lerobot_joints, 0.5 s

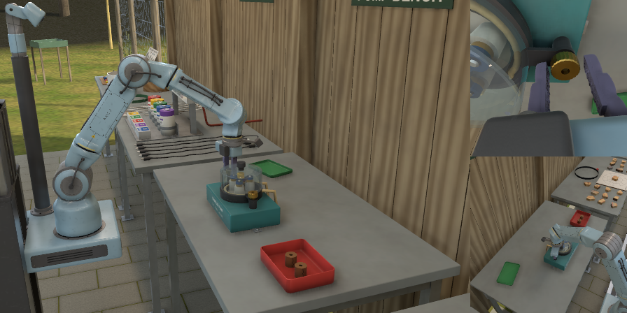R joints 7 28 -9 95 -14 68 129, 565 -115 113, 0 0 -100, -26 96 0, 36. Torso joints 395. Base. Camera 103 -1548 671, 30 90 -32, 95 -32 -1
{"j1.pos": 6.6, "j2.pos": 28.2, "j3.pos": -8.8, "j4.pos": 94.6, "j5.pos": -13.7, "j6.pos": 67.8, "j7.pos": 129.1, "grip.pos": 50, "t1.pos": 394.6, "forward.pos": 0.0, "left.pos": 0.0, "turn_left.pos": 0.0}

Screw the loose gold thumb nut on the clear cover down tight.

{"j1.pos": 10.0, "j2.pos": 20.9, "j3.pos": -4.7, "j4.pos": 93.2, "j5.pos": -20.3, "j6.pos": 77.9, "j7.pos": 104.1, "grip.pos": 98, "t1.pos": 394.6, "forward.pos": 0.0, "left.pos": -0.1, "turn_left.pos": 0.0}
